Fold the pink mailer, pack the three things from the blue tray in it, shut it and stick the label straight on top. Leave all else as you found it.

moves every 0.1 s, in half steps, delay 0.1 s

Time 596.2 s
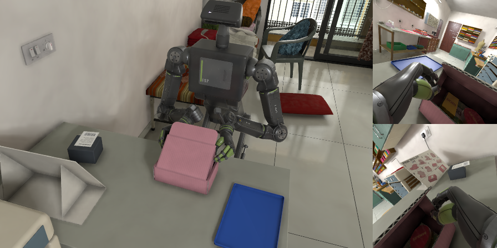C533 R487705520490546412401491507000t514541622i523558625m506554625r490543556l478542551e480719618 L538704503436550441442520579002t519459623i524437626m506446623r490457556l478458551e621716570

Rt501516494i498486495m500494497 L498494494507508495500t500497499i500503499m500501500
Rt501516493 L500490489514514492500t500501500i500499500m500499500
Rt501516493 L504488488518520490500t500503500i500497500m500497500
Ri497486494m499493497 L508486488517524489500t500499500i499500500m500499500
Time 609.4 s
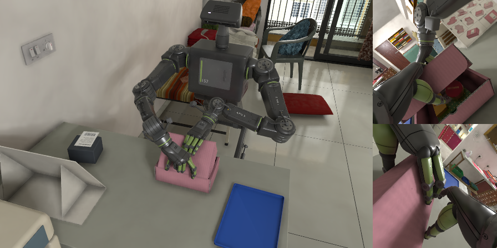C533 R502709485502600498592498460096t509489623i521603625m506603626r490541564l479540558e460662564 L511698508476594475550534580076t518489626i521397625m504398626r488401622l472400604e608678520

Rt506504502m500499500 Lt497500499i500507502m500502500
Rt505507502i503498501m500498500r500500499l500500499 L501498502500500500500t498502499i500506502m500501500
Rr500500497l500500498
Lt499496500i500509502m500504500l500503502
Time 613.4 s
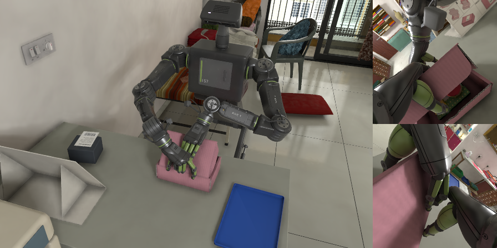C533 R502710486503600498592497460096t513492624i522603625m506603626r490541565l478539559e459662565 L510700506489599498554508584096t518509623i521395624m504395626r487393622l472396602e602674517

hold
hold
hold
Lt498498501m499500500
Li500503501m500499500
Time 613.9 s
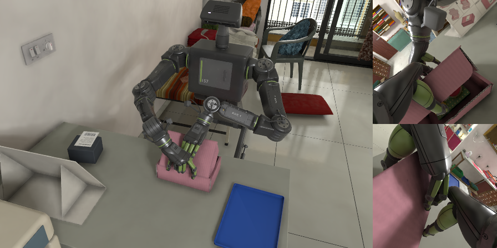C533 R502710486503600499592497460096t514492624i522603625m506603626r490541565l478539559e459662565 L510700506489599498554508584096t517509622i521396625m504395626r487393622l472396602e602674517

hold
Lt498496501
Li500503501
Li500503501
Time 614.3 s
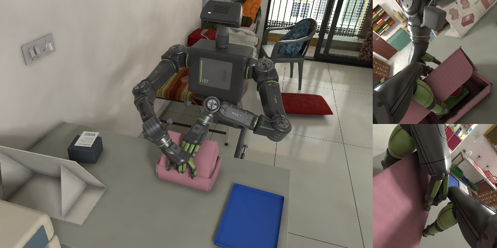C533 R502710486503600499592497460096t514492624i522603625m506603626r490541565l478539559e459662565 L510700506490599498554507584096t516510623i521395625m504394626r487393622l472396602e602674517

hold
Li500502501
Lm500499499
hold
Lt498498500
hold
Lt498498500
hold
Li500504501
hold
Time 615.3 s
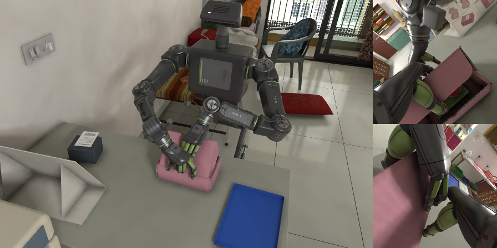C533 R502710486503600499592497460096t514492624i522603625m506603626r490541565l478539559e459662565 L510701507490599498554507584096t516508623i521394624m504393625r487393622l472396602e602674517

hold
Li500505502m500501501
hold
hold
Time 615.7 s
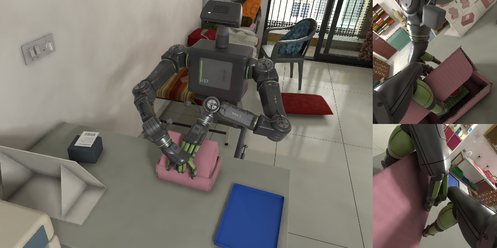C533 R502710486503600499592497460096t514492624i522603625m506603626r490541565l478539559e459662565 L510701507490599499554507584096t515509623i521393624m504393625r487393622l472396602e602674517

hold
hold
hold
hold
hold
hold
Lm500501500
Li501505502
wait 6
Lm500500499
Li500505502
hold
Lm500500501
hold
Lt499498501
Li500504501
hold
hold
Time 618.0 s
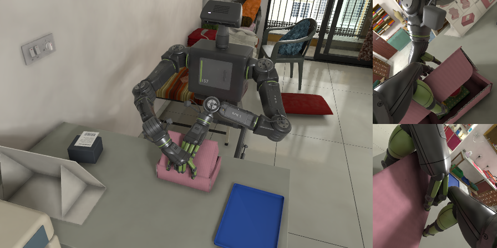C533 R502710486503600499592497460096t514492624i522603625m506603626r490541565l478539559e459662565 L510701507490599498553507584096t515510623i521395624m504393626r487393622l472396602e602674517

hold
hold
hold
Li500503501
hold
Li500502501
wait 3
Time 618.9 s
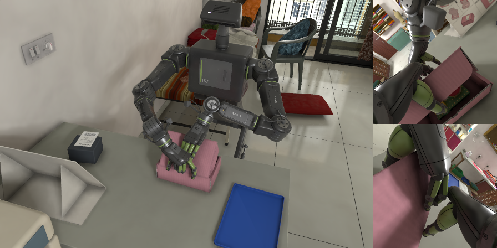C533 R502710486503600499592497460096t514492624i522603625m506603626r490541565l478539559e459662565 L510701507490599498554507584096t515509623i521394624m504393626r487393622l472396602e602674517

hold
hold
Lt499498500
hold
Li500504501
Lt499499500
Lm500501499
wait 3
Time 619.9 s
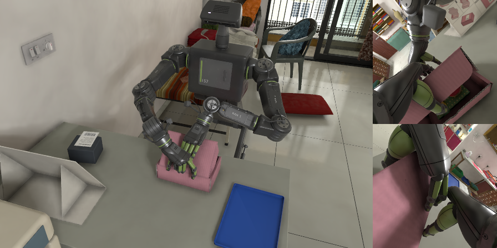C533 R502710486503600499592497460096t514492624i523603625m506603626r490541565l478539559e459662565 L510701507490600499554507584096t515509623i521394624m504394624r487393622l472396602e602674517

hold
R487484501500504500500 Lm500500501
R472462501498508494500
R447458513493508488500
R424470530490506482500t501499500i500502500m500501500r500500502
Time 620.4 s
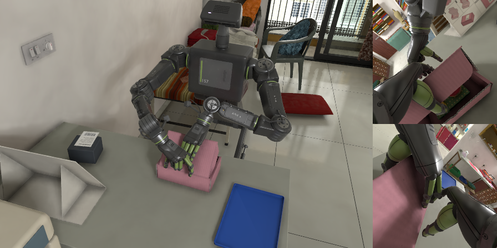C533 R498705485506600497590493457095t515492624i524601626m506603626r490541565l478539559e457662566 L510701507490599499554507584096t516509623i521394624m504393625r487393622l472396602e602674517

R415480540490506480500 Li499505502m500501500
R447488529495504487500t500499500
hold
R503498501500500500500i500501500
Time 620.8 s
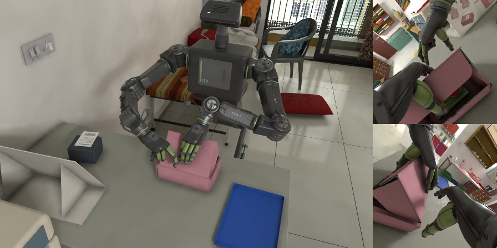C533 R485702492517598491587481454096t515490624i524603625m506603626r490541566l478539559e444666577 L510701507490600498554507584096t514509622i520394624m504393625r487393622l472396602e602674517

R504498498
Lt500499500i501505501
hold
L501498502500500500500
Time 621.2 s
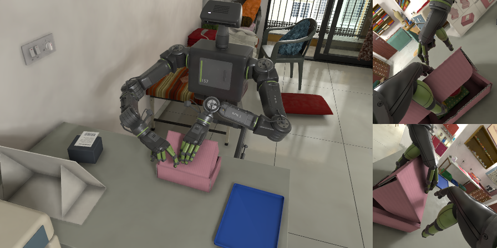C533 R485702491517598491587481454096t515490624i524604625m506603626r490541566l478539559e444666577 L510701507490599498554507584096t515509622i521394624m504394625r487393622l472396602e602674517

hold
Li501505502
hold
hold
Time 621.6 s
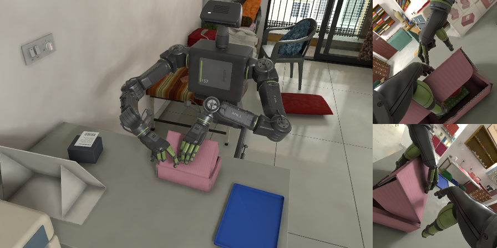C533 R485702491517598491587481454096t515490624i524604625m506603626r490541566l478539559e444665577 L510701506490599498554507584096t515509622i521395624m504394625r487393622l472396602e602674517

Lt500499501i500505501
R492496508499500498500
R478494516497502493500 Li500506501
R471488534492504486500 Li500507502
